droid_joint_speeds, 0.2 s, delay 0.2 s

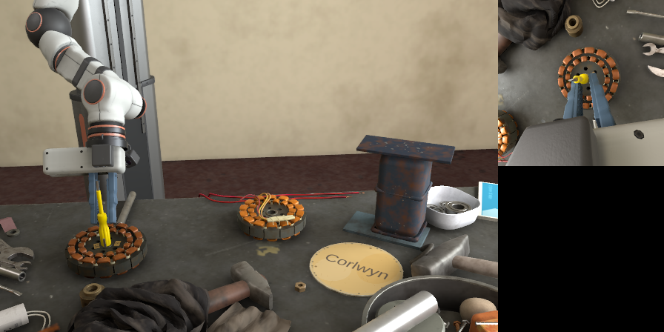R joints -11 30 80 1 -51 63, 365 -478 75, 33 -43 -84, -80 -60 0, 14. Torso joints 893. Camera 999 -1002 509, -51 76 -40, 84 55 -2

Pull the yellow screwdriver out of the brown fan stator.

[-0.05, 0.05, 0.10, 0.03, -0.06, 0.03, 1.00, 0.000]
